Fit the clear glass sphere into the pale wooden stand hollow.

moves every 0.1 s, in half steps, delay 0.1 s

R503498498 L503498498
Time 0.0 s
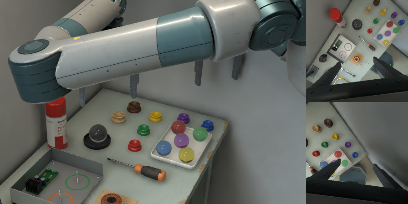C531 R563707619500600500593500538128e636668584 L479677532500600500593500538128e456613450

L502500506500504500500
L499506518500512500500
R502498499 L496516541500520500500
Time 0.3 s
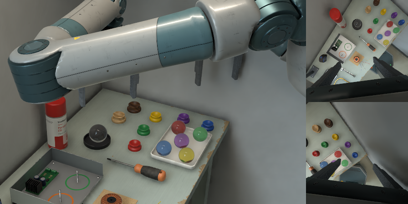C531 R563706619500600500593500538128e636668584 L479677532500600500593500537128e456614451

L489526566500526500500
L484538592500530500500
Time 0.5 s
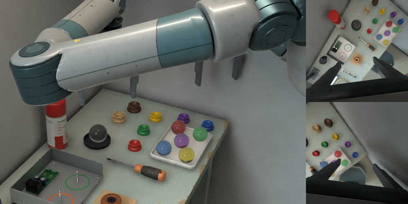C531 R563706618500600500593500538128e636668584 L479678535500600500595500532128e457618455

L480548610501534502494
L480556620501538502500
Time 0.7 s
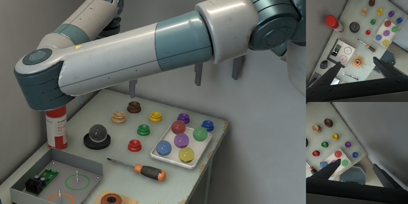C531 R563707619500600500593500538128e636668584 L476682545501600500598499522127e458625463

L480560623501542502488
L480566623501544502500
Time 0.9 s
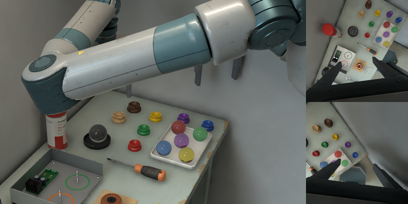C531 R563707619500600500593500538128e636668584 L474687554501600500599499511115e460632472

L480572620501544502494
L479580616502544503500
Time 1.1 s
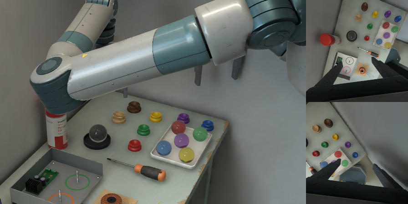C531 R563706619500600500593500538128e636668584 L473691561501600499600499502108e462636480

L480588610502544503494
L481598602502544503500
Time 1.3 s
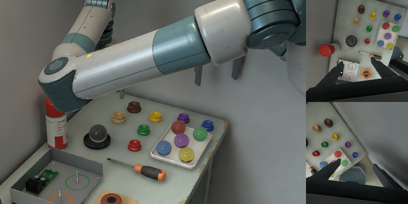C531 R563706619500600500593500538128e636668584 L471698570501600499600499491103e465639488

L484606592502542503493
L486612578502540503500
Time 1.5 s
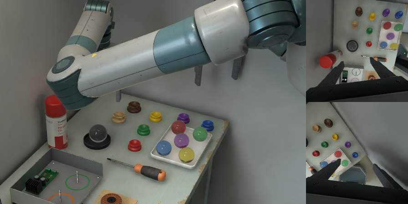C531 R563707619500600500593500538128e636668584 L469705578501600499598499479096e468642495

L488616561502538503500
L492608543502534503500
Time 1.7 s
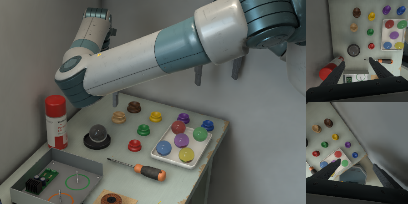C531 R563707619500600500593500538128e636668584 L468714585501600499595499469096e471645501

L495596526502530503500
L498576514504522502500
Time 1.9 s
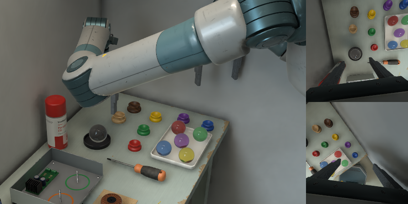C531 R563707619500600500593500538128e636668584 L467723588501600499592499460096e474648504

L499554506
L501534502
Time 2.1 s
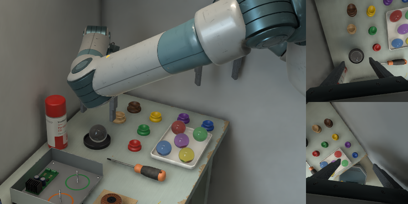C531 R563707619500600500593500538128e636668584 L467729589500600499589499455096e475649505

hold
hold
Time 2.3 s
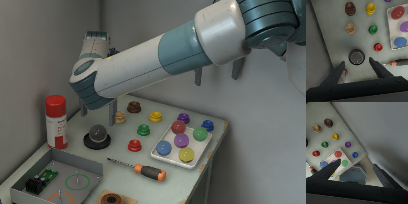C531 R563706619500600500593500538128e636668584 L467732589500600500588500453096e476650505

L502500499
hold
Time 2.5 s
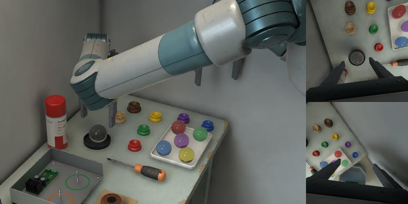C531 R563707619500600500593500538128e636668584 L467732589500600500588500453096e476650505

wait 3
L503496498
L506494498
hold
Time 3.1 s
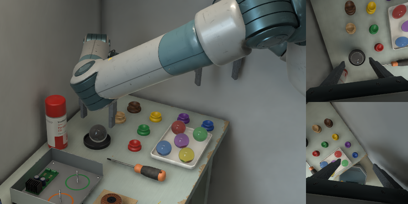C531 R563707619500600500593500538128e636668584 L467732589500600500588500453096e476650505

hold
hold
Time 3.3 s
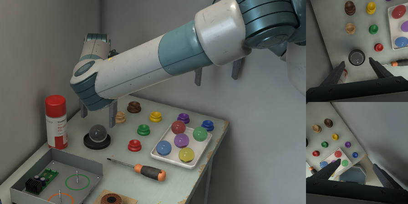C531 R563706619500600500593500538128e636668584 L467732589500600500588500453096e476650505

L502498499
L502510499
L502524499
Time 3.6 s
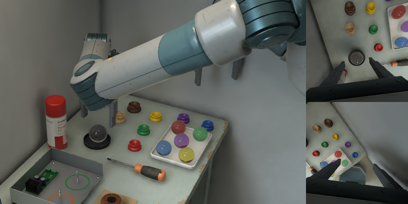C531 R563706619500600500593500538128e636668584 L467732589500600500588500453096e476650505

L500546497498500501500
L500562497
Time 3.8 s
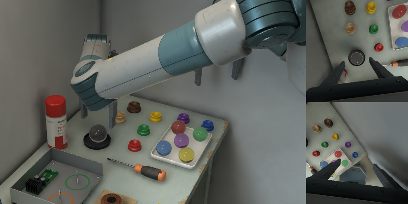C531 R563706619500600500593500538128e636668584 L467734589500600500588500453096e477651506

L500566497
L502560499500500500500
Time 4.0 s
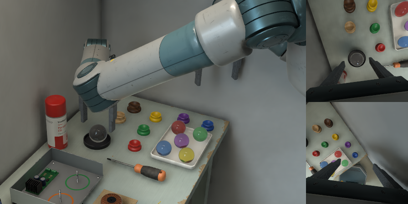C531 R563706619500600500593500538128e636668584 L467739589500600500588500453096e479653507

L503544498
L503530498
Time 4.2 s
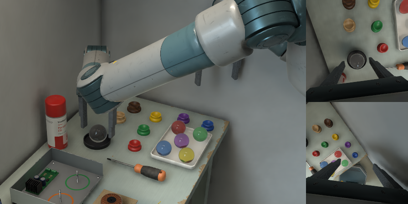C531 R563707619500600500593500538128e636668584 L467745589500600500588500453096e480654508

L502516496
hold
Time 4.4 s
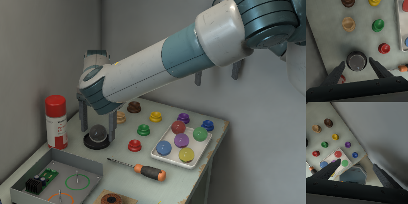C531 R563707619500600500593500538128e636668584 L467747589500600499588500453096e481655508

hold
L502498499500500500460
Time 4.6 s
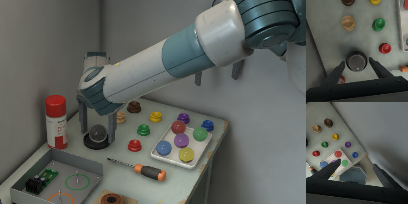C531 R563706619500600500593500538128e636668584 L466747589500600500588500453096e481655508

L502498499500500500460
L503498500500500500460
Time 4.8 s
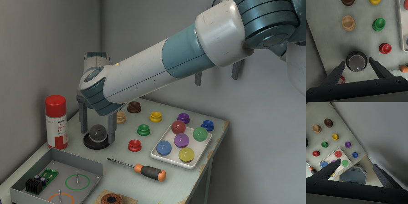C531 R563707619500600500593500538128e636668584 L466747589500600500588500453067e481655509

L503498500500500500481
hold
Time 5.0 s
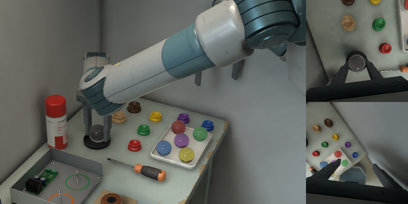C531 R563706619500600500593500538128e636668584 L466747589500600500588500453059e481655509

hold
hold
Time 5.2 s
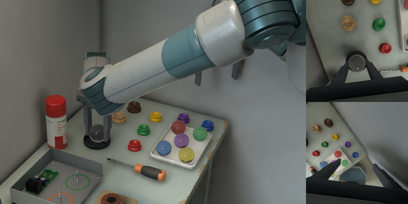C531 R563706619500600500593500538128e636668584 L466747589500600499588499453059e481655509

hold
L503486498
L504474499
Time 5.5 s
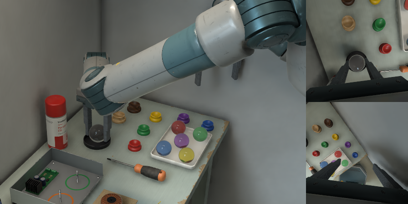C531 R563707619500600500593500538128e636668584 L467747589500600499588499453059e481655509

L506450505
L512430519
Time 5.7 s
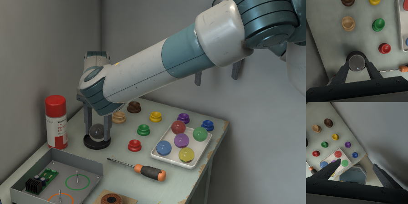C531 R563707619500600500593500538128e636668584 L467745589500600500588500453059e480655508

L524422545
L538428574
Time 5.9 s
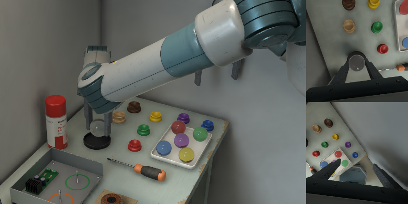C531 R563706619500600500593500538128e636668584 L468739591500600500588500453059e479653509

L550450600
L558470614500500503500
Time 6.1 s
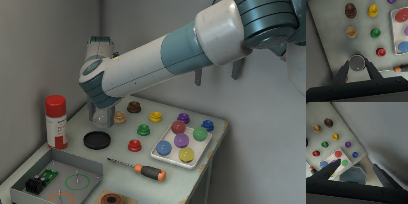C531 R563706619500600500593500538128e636668584 L471735599501600500588499453059e482651516

L559488618
L557498612
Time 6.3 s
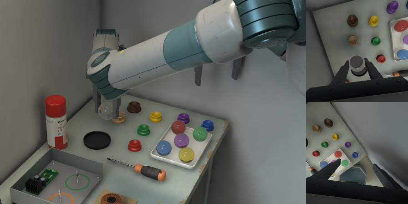C531 R563707619500600500593500538128e636668584 L475734608500600499588499453059e487650525

L548510594
L538522574
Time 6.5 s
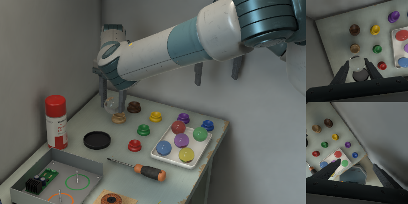C531 R563707619500600500593500538128e636668584 L479735618500600499588499453059e493649534

L526526545
L516526525
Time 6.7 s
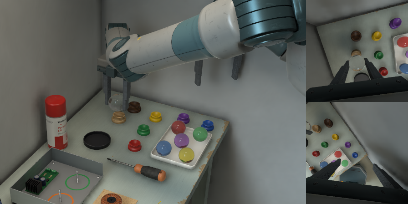C531 R563707619500600500593500538128e636668584 L481737621500600499588500453059e498647541

hold
hold
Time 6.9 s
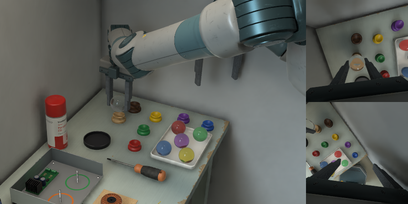C531 R563707619500600500593500538128e636668584 L482739623500600499588500453059e501647543

hold
L503496498
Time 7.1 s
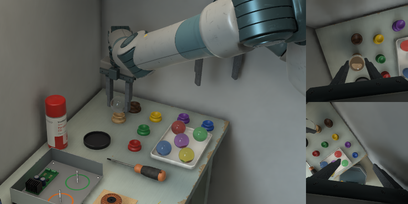C531 R563706619500600500593500538128e636668584 L481740623499600500588500453059e501647543

hold
hold
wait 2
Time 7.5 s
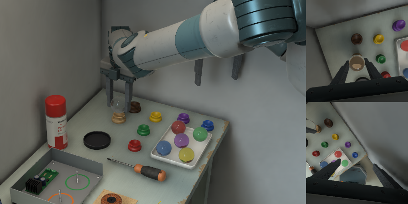C531 R563707619500600500593500538128e636668584 L482740623499600499588500453059e501647543

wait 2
L504496495
L504500495
L504506495
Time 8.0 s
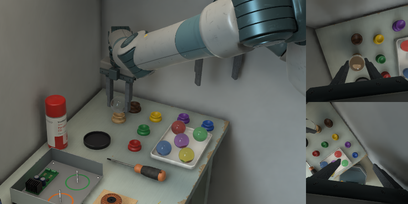C531 R563707619500600500593500538128e636668584 L482740623499600499588500453059e501648543

L502508496
L503510498
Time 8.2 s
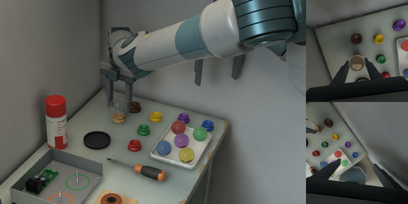C531 R563707619500600500593500538128e636668584 L482741623499600499588500453059e502648543

L503510498
L502508496
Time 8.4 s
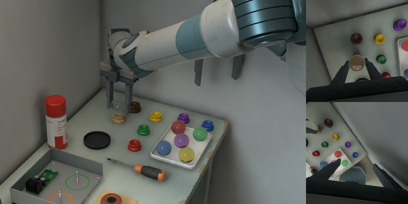C531 R563707619500600500593500538128e636668584 L482743623500600499588500453059e502648544

L502506496
L502502496
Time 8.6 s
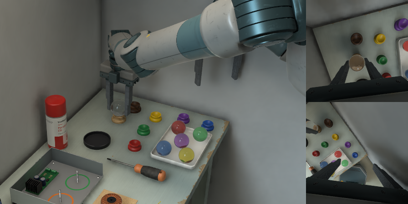C531 R563707619500600500593500538128e636668584 L481743623499600499588500453059e503648544

hold
hold
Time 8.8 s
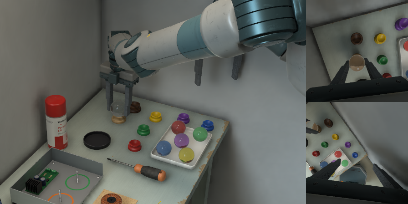C531 R563706619500600500593500538128e636668584 L481744623499600500588500453059e503648545

hold
L503498498502500499537
hold
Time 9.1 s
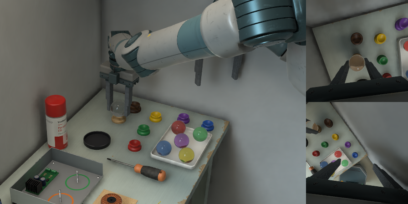C531 R563707619500600500593500538128e636668584 L481744623499600499588500453059e503648545

hold
hold
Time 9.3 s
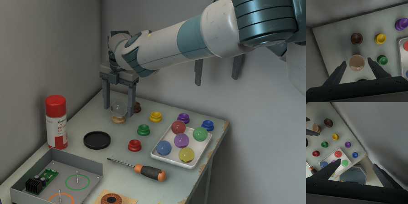C531 R563707619500600500593500538128e636668584 L481744623500600500588500453096e503648545

hold
L504488495
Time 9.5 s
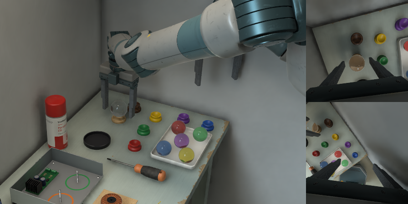C531 R563707619500600500593500538128e636668584 L481744623500600500588500453096e503648545

L504476495
L504454495
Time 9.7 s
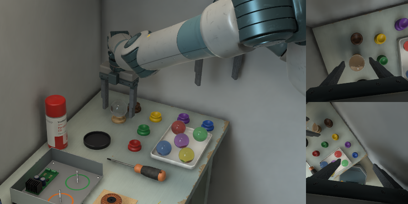C531 R563707619500600500593500538128e636668584 L482743623500600500588500453096e502648544

L502432496
L502408496e457478482
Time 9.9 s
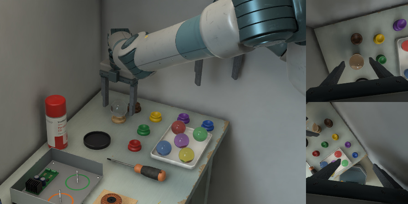C531 R563707619500600500593500538128e636668584 L482739623500600500588500453096e500648542

L503392498e454470485
L503390498
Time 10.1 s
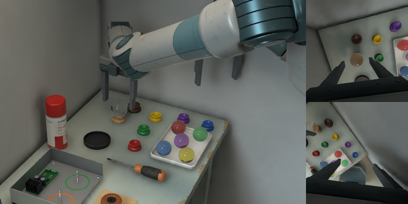C531 R563707619500600500593500538128e636668584 L481731623500600500588501453096e496646539

L503400498
L502422496
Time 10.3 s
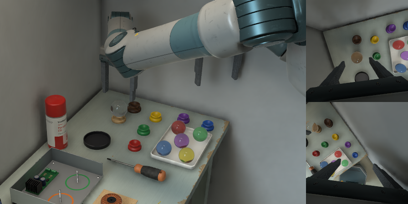C531 R563707619500600500593500538128e636668584 L481723623499600501589501453096e492644538

L505444496
hold
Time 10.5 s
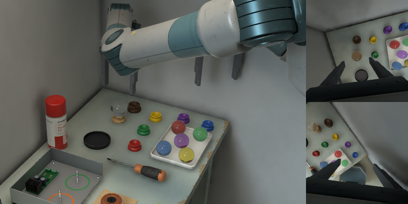C531 R563706619500600500593500538128e636668584 L481718622500600501588501453096e490643537

L503482498
hold
